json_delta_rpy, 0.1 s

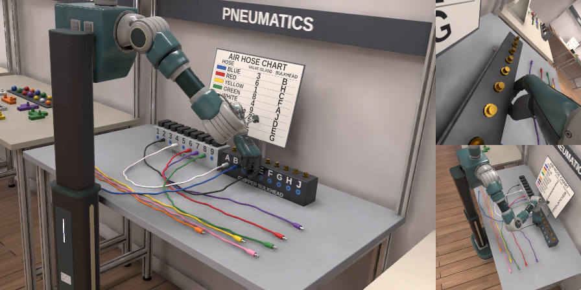R 363 -382 51, -2 5 -100, -30 -95 -5, 8, tips 14 37 124, 23 60 126, 6 61 125, -10 43 56, -22 41 51. Base. Camera -1105 -1119 714, 81 48 -32, 53 -85 6

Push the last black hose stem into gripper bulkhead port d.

{"arm": {"grip": 0.00}}
